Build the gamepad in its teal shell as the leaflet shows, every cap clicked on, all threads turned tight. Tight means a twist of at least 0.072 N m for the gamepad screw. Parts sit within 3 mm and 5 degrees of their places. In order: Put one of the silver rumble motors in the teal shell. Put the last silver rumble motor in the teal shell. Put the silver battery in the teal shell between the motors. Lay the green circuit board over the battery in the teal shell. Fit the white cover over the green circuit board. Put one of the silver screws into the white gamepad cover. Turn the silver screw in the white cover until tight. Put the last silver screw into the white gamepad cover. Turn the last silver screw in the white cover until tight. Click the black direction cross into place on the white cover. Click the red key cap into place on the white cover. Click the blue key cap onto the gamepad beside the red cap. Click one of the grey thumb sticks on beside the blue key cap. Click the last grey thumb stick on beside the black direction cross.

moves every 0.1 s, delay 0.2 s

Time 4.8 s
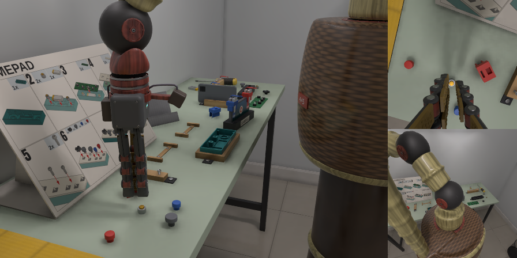C521 R471580392500600500499500600011e522422416

R506514501
R504512501
R503509501
R501507501
R501505501
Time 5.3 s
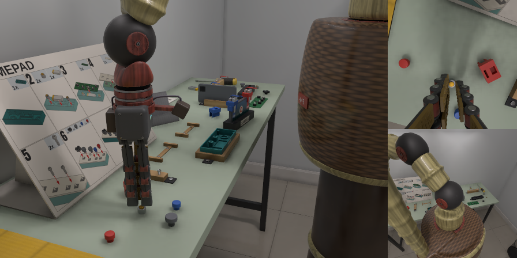C521 R473586392500600500499500600011e521427415

R501503501
R501503501
hold
R501503501500500500496
hold
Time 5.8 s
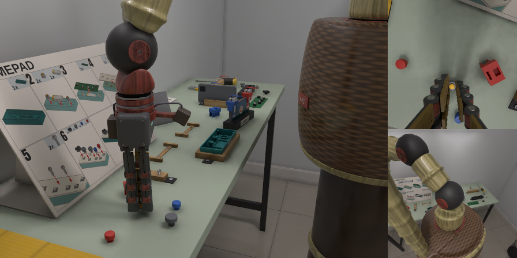C521 R473588392500600500499500600011e520428415

hold
hold
R501503501500500500504
hold
hold
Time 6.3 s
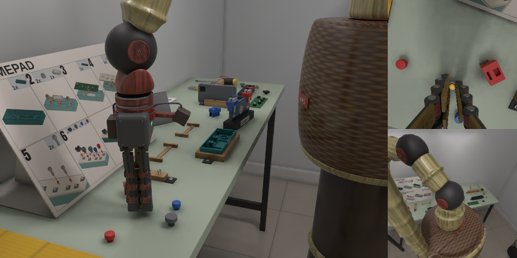C521 R473588392500600500499500600008e520428414

hold
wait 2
R501503502500500501510
R501503502500500501507
hold
hold
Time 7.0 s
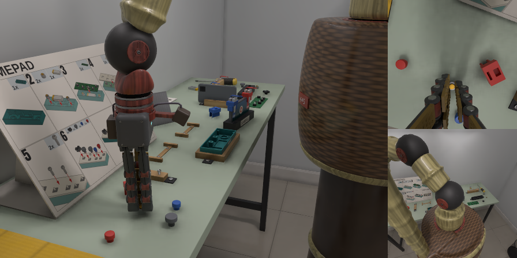C521 R473588392499600500499500600012e520428415

R501497501
R501487501
R499477501
R495472501
R494480501500500500496
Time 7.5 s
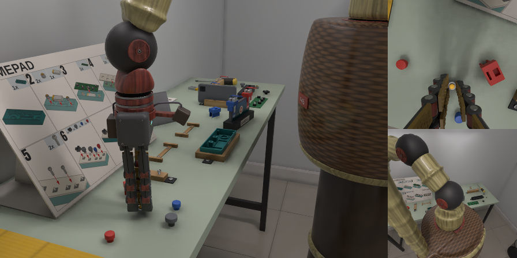C521 R472586392500600500499500600015e522424415

R496494501
R500504501
R500505501
hold
R501499501
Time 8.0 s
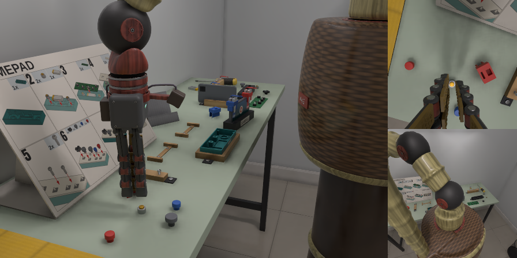C521 R470581392500600500499500600011e522423416

hold
hold
hold
R504503501
R507507501
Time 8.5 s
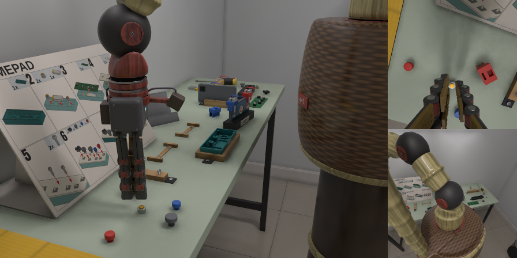C521 R470582392499600500499500600011e522423416

R508510501
R506509501
R504509501
R502507501
R501505501
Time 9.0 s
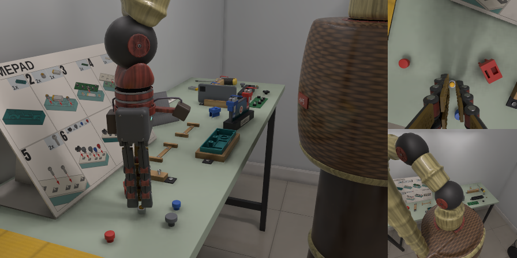C521 R473587392499600500499500600011e521427415

R501503501
hold
R501503501
R501503501500500500496
hold
